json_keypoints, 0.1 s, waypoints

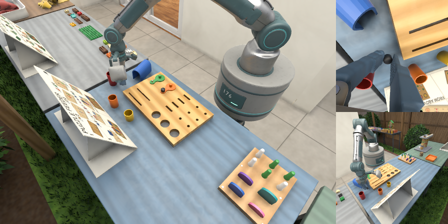R 544 -413 57, 10 9 -99, 58 80 13, 20. Base. Camera 853 294 729, -41 -47 -78, -76 65 1
{"arm": {"points": [532.0, -423.5, 175.9, 532.6, -428.8, 54.4, 556.1, -396.3, 59.8]}, "base": [0.0, 0.0, 0.000]}

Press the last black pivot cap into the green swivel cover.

{"arm": {"points": [500.5, -406.3, 193.7, 502.8, -406.9, 72.6, 514.4, -377.0, 77.0]}, "base": [-0.1, 0.9, 0.000]}
